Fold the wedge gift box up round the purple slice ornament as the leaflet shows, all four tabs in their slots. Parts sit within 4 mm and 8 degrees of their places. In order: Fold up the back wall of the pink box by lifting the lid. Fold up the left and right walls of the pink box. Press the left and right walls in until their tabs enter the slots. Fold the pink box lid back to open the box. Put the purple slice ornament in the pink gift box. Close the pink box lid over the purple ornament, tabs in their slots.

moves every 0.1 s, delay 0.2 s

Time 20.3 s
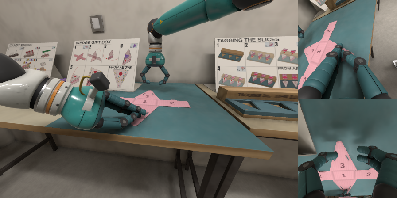C522 R512530370500600500599500483042t500470629i512529631m488529631e557464311 L496536301576553538509550414000t500483641i512480657m488478658e384496249 E488522

L510506498m500515497
Lt500484485m500514498
L502506499t500484486m500515498
Lm500517498
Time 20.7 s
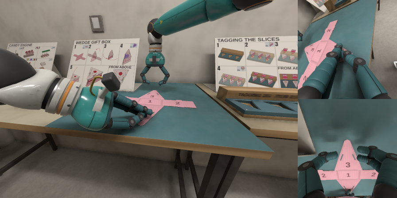C522 R512530370500600500599500483042t500470629i512529631m488529631e557464311 L500536301576553538508550414000t500482640i512479657m488477658e387500251 E488522

Lm500521496
Lt500484486m500525494
R501504500 Lm500526493
R501508500 L501505499t500486488m500526492
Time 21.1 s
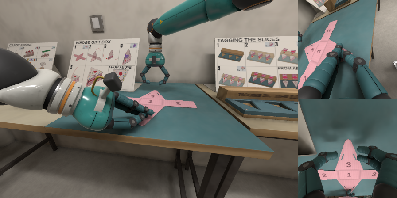C522 R512530370500600500599500483042t500470629i512529631m488529631e557464311 L501536301576553538508550414000t500482640i512480657m488477658e387501251 E488522

R501514500500501500500 Lt500485487m500525492
R501518500500502500500 Lt500486488m500520494
R501517500 Lt500485488m500522494
R501513500 Lt500486489i500505498m500524493
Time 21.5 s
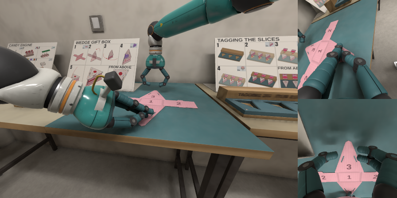C522 R512533370500600500598500483042t500470629i512529631m488529631e558465311 L501536301576553538508550414000t500482640i512480657m488481657e387500251 E488522

R500510500 Lt500486489i500505498m500525493
R500508500 Lt500484487i500505498m500526493
R500505501 Lt500487491i500506497m500528492
Lt500485489i500506497
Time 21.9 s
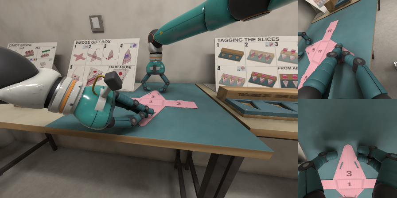C522 R513539370500600500598500481042t500470629i512529631m488529631e557469311 L501536301576553538508550414000t500481640i512479657m488480656e387500251 E488522

Lt500487490m500530492
Li500502498m500531491
Lt500488490m500533491
Rm500500501
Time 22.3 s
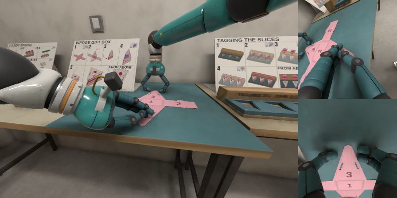C522 R513540370500600500598500481042t500470629i512529630m488529630e557469311 L501536301576553538508550414000t500478640i512480656m488479657e387500251 E488522

Rt500503500i500498501m500498501 L500505499t500491492i500503500m500535490
Rt500505500i500495501m500496501 Lt500490491m500536489
Lt500489491m500537487
R499503500t500503500i500495500m500495500 Lt500487488i500503500m500538486
Rt500502500i500495500m500495500 Lt500491492m500539486
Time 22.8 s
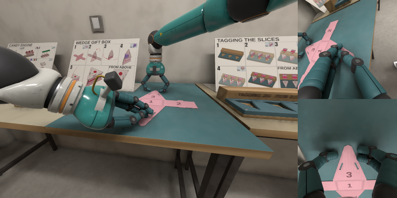C522 R513540370501600500598500481038t500472629i512528630m488528630e557469311 L501536301576553538508550414000t500479640i512480656m488480657e387500251 E488522

Rt500502500i500495500 Lt500490491i500503501m500539485
Rt500502500i500495500m500501500 Lt500489490m500538486
Rt500503500i500496500 Lt500490491i500502501
Ri500496501m500502501 Lt500490490i500501500
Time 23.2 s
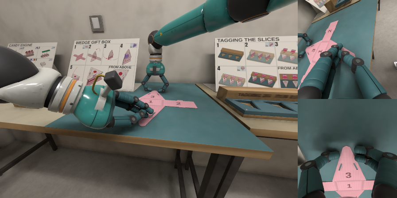C522 R513540370500600500598500481030t500475629i512522630m488523630e557469311 L501535301576553538508550414000t500479640i512480656m488482657e387500251 E488522

Rt500503501i500496501 Lt500489490i500502500m500537487
Rt500504501i500496501 Lt500486486
Rt500499500i500495500 Lt500488489i500501500m500536488
Ri500498500 Lt500489490
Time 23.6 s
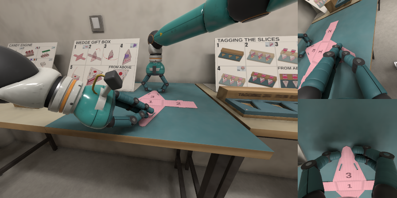C522 R513540370500600501598500481026t500478629i512517630m488524630e557469311 L501535301576553538508550414000t500480640i512479657m488483656e387500251 E488522

Rt500501499i500498499m500499500 Lt500488489i500502499
Rt500504498m500498499 L500506498t500489489m500537487
Rt500506497i500497498m500497499 Lt500487488m500538487
Rt500506498 Lt500489490m500538486
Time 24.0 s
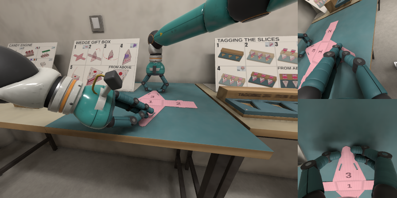C522 R513540370500600501598500481025t500477629i512515630m488524630e557469311 L501535301576553538508550414000t500481640i512479657m488483657e387500251 E488522

Lt500488490i500501500m500539485
Rm500496499 Lt500487489
Ri500496499 Lt500486489m500539484
Lt500488491i500502500m500539483
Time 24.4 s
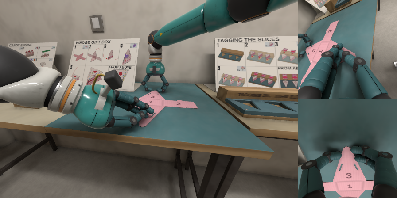C522 R513540370500600501598500481024t500479629i512515630m488524630e557469311 L501535301576553538508550414000t500481640i512480657m488484657e387500251 E488522

Lt500487490i500501501m500538482
Lt500488491m500537484
Lt500486489i500501500m500536485
Li500499500m500536485
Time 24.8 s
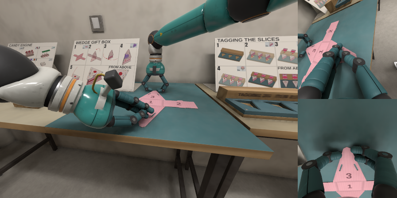C522 R513540370500600501598500481022t500479629i512515630m488523630e557469311 L501535301576553538508550414000t500481640i512478657m488486656e387500251 E488522

Lt500487489i500501500m500535486
R500501500 L499507498t500485486i500506499
R500498499501498500500 L499506498t500487488i500505499m500535487
R500494499504498499500 Lt500486487i500504499m500534488
R500490499506499499500 Lt500487488i500507498m500534488
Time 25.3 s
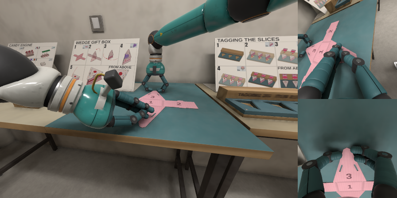C522 R513540370500600501598500482022t500480629i512514630m488522630e557469311 L501535301576553538508550414000t500480640i512478657m488485656e387500251 E488522

R500487498508500499500 Lt500487489m500532488
R500485497510500498500t500505498i500496498m500497499 Li500506499
R500482495512500498500e518478499 Lt500488491
R499478494514500498500 Li500508499m500534486
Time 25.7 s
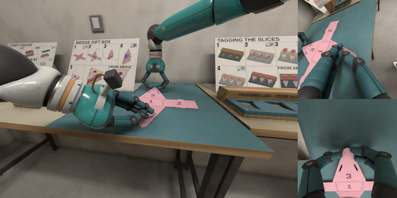C522 R513535370502599512598500483021t500480629i512514630m488522630e563465311 L501535301576553538508550414000t500480640i512481656m488485656e387500251 E488522

R498476491516500497500t500502500i500498500m500498500 L499506499t500486489i500507499
R498476490517500497500 Li500506500m500534487
R498476488517500497500 L499506499t500486488m500533488
R498477486517500497500 Li500505500m500532489
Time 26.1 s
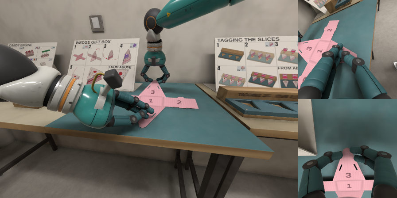C522 R512525367506594534599500483019t500481629i512513630m488522630e571455310 L501535301576553538508550414000t500480640i512480657m488486656e387500251 E488522

R497478484517500497500 Lt500485487
R497480483517500497500 Lt500486487i500505499m500530491
R497481481514500498500 Lt500486488i500507499m500530490
R496480478509500498500 Li500506499m500528490
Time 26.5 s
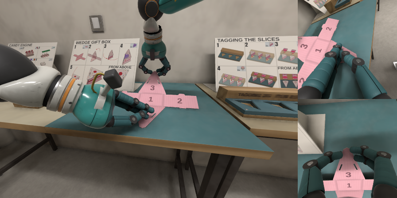C522 R512515362510581558599500483019t500481630i512513630m488522631e575447308 L501535301576553538508550414000t500480640i512478658m488486656e387500251 E488522

R496480474 Lt500485488i500506499m500514496
R495481470500500499500e497484496 Lt500487490m500505499
R495484466e495485497 Lt500487490i500505500m500500501
R494485464e494486496 Lt500486489i500506500m500499501e501499501
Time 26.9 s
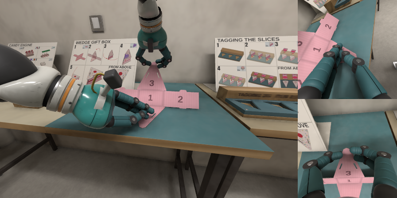C522 R510505352511572568599500483019t500481630i512513630m488522632e575441307 L501535301576553537508549413000t500480640i512479657m488485656e387500251 E488522

R494489463e492488497 Lt500485487i500506500m500501500
R494493462t500502499m500496496e489491498 Lt500489491i500503500m500505499
R494496462t500503499i500497499m500494497e485491498 Lt500487489i500504500m500510497
R494499463 Lt500487490m500512496
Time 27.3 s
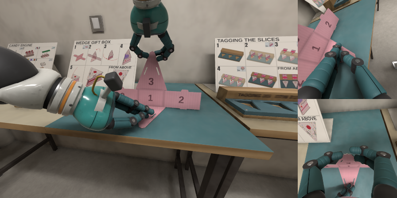C522 R507499336511573568599500484019t500482629i512512630m488523631e573435305 L501536300576554537508549413000t500479640i512477658m488478658e387500251 E488522

R494501467t500504499i500497499 Lt500485488i500504499m500513495
R495505472m500498500 Lt500489492i500505499m500503499
R496504479i500498499 Lt500489491i500506499m500505499
R498504485 Lt500489492i500507498m500504500
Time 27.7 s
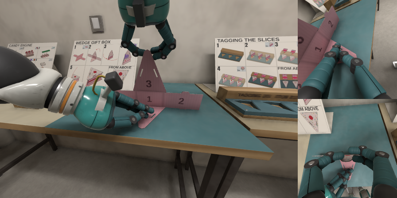C522 R505498321511573568599500483011t500485628i512509629m488518629e566432304 L501536301576554537508549413000t500477639i512474658m488480656e387500251 E488522

R499503491t500503500i500497500m500497500 Lt500491494m500504500
R499501497t500503499 Lt500490492i500504498
Rm500497500 Lt500489490i500508497m500504500
Rt500502500i500498500m500497500 Lt500492493i500508498m500505500
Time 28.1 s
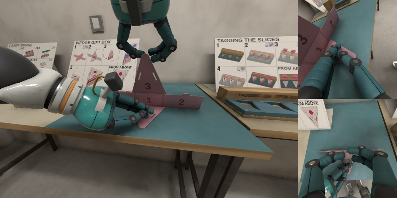C522 R504500315512573567599500483007t500488628i512507629m488516629e562433305 L501536301576554537508549413000t500476639i512476657m488478657e387500251 E488522

Rt500502500i500498500 L500500500500500500500t500493495
Rt500502500i500498499m500497499 Lm500506499
Rt500502499i500497499m500497499 Lt500489491i500507500m500505499
Rt500502500 Lt500491493m500504499
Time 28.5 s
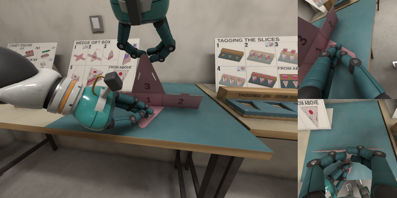C522 R504500315512573567599500483002t500490627i512505629m488514629e561433305 L501536301576554537508549413000t500476639i512478656m488477657e387500251 E488522

Rt500502500i500498500m500497500 Lt500493495i500507500m500505498
Rm500498500 Li500511499
Rt500497504i500505506m500504505 Li500508500m500506498
Rt500478517i500524518m500522516 Lt500492494i500509499m500505500
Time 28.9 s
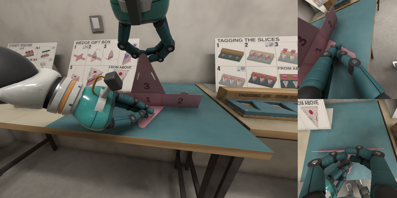C522 R504499315512573567599500483000t500492627i512503628m488512629e561433305 L501536301576554537508549413000t500475639i512476657m488477656e387500251 E488522

Rt500451521i500548521m500544519 Lt500494495i500508499
Rt500444514i500552514m500552512
Rt500456502i500542502 Lt500493495i500508498
Rt500477497i500526497m500518498 Lt500494495m500506500
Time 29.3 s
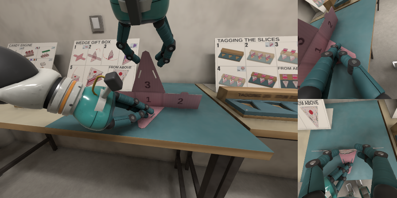C522 R504500315512573567599500483062t500460648i512535650m488542648e562433305 L501536301576554537508549413000t500475640i512476657m488477656e387500251 E488522

Rt500489497i500517496m500510498 Li500508498m500504500
Rm500506498 Lt500493494i500510498m500505500
Lt500494494i500507500m500504500
Lt500493494
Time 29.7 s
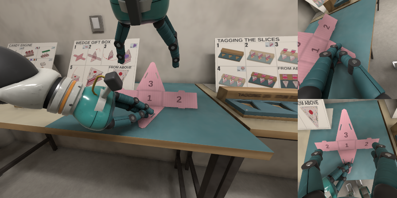C522 R504500315512573567599500483126t500426646i512571648m488572647e561433305 L501536300576554537508549413000t500475640i512477656m488477657e387500251 E488522

R501500500 L500501501t500491493m500504500
R503501502498498501500 L500503501t500492494
R505502504496496502500 L500505500t500491493i500507500m500504499
R509503508494494503500 Lt500492494m500504499
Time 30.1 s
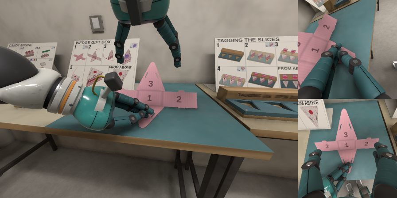C522 R504500315511573567599500484126t500425645i512574647m488574646e562433305 L501536301576554537508549413000t500476640i512477657m488476657e387500251 E488522

R512505511491491504500 Lt500490493m500506498
R514506513488489504500 Lt500493495i500510499m500508498
R515506513487488505500 Lt500492494i500507499m500511498
R516506514488488506500 Li500507498
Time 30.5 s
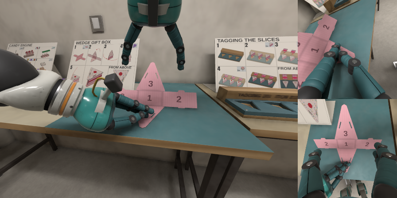C522 R508502319501581559600503494126t500425645i512574647m488574646e574434304 L501536301576553538508550414000t500475640i512474658m488476657e387500251 E488522

R516507515488488506500 Lt500494496i500505498m500508499
R516507515487488505500 Lt500494496i500505498m500506500
R516508514486487505500 Lt500493495i500506499m500507500
R515507515487487505500 Lt500494495i500508499m500507500
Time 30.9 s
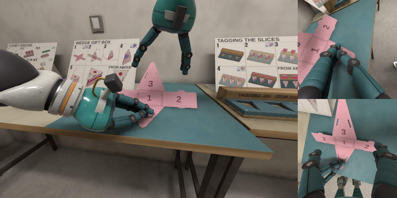C522 R514505324484590541599512511126t500425645i512574647m488574646e595439299 L501536301576553538508550414000t500474639i512475657m488476657e387501251 E488522

R515507515488488506500 Lt500495496i500506500m500508499
R515508515488488506500 Lt500494495i500507500m500510499
R516511515487488505500 Lt500494496i500505500m500511498
R515515514487488504500 Lt500494495i500505500m500513497
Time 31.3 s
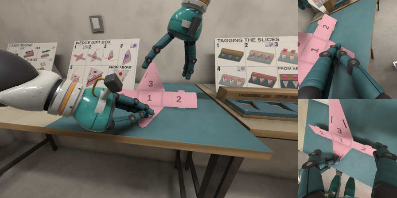C522 R521508330471594519594524525126t500425645i512574647m488574646e607444294 L501537301576553538508550413000t500475640i512476657m488475657e387501251 E488522

R512521511490489504500e499513504 Lt500494496i500505500m500514497
R507528505494492503500e500513503 Lt500494495m500517496
R503528496496497502500e501512502 Lt500494496m500512498
R497519484498502501500 Lt500494495i500506500m500508499
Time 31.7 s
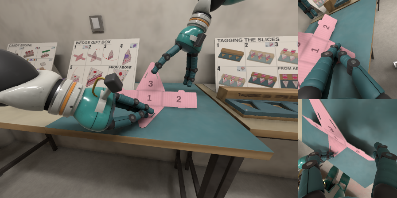C522 R526516334463593497587536535126t500425645i512574647m488574646e609450294 L501536301576553538508550414000t500475640i512474657m488476657e387501251 E488522

R491505474500507500500 Li500506499m500507500
R484489470501512500500 Lt500495496i500505499m500507500
R478480470500515500500 Li500504499m500506500
R472477473500516500500 Lt500494495i500505499m500507500
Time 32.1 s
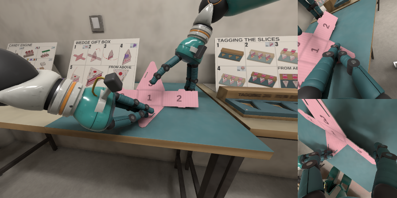C522 R524521326462592497588537529126t500425645i512574647m488574646e610452293 L501536301576553538508550414000t500475640i512474658m488476657e387501251 E488522

R466479479500516500500 Lm500509499
R462483487499517500500e471486516 Li500506499m500511499
R459487495499517500500e463487518 Lt500494496m500513498
R458493504500517500500e457493519 Lt500493495i500505500m500514497
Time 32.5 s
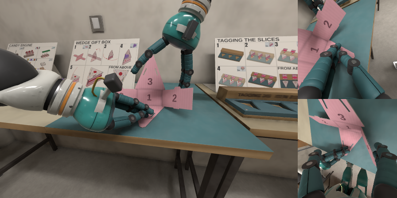C522 R511512316462592507592537508126t500425645i512574647m488574646e606446295 L501536301576553538508550414000t500475640i512476657m488475658e387501251 E488522

R460498511500516500500m500499501e458496517 Lt500493496i500505500m500515496
R466501516499514501500 Lt500493495i500505500m500518495
R482497512500508500500 Lt500494496i500505500m500518496
R510489495500497499500 Lt500495495m500508499
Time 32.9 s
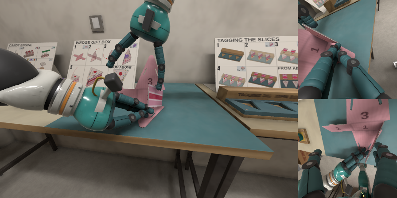C522 R493509319465592516592537485126t500425645i512575647m488574647e589443303 L501536301576553538508550414000t500475640i512475657m488477657e387501251 E488522

R530478484500488497500 Lm500506500
R534474486500487494500m500500499 Lt500494494i500506500m500505500
R526476491499490492500 Li500505500m500506500
R516483495499494493500 Li500505499m500508500
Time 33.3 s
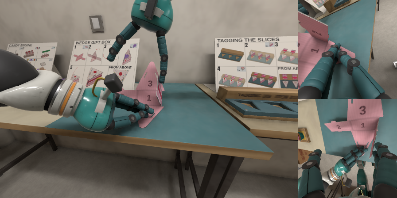C522 R499503317468594513594534490126t500425645i512574647m488574647e590440302 L501537301576553538508550414000t500475640i512474658m488476657e387501251 E488522

R509490498499496496500m500501500 Lt500492494i500507498
R505496500 Lt500493495i500508498m500510499
Li500510497m500511498
Lt500492494i500509498m500513497
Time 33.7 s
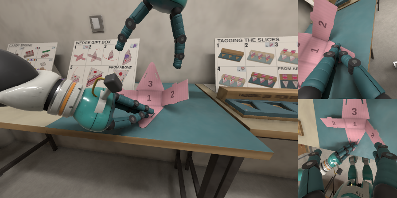C522 R505497315474596510596526498126t500425645i512574647m488574646e594436299 L501536301576553538508550414000t500476640i512475658m488476658e387501251 E488522

Lt500493496m500515496
Lm500517496
Lt500493495i500508500m500519495
R498501501500501499500 Lt500495495m500509499
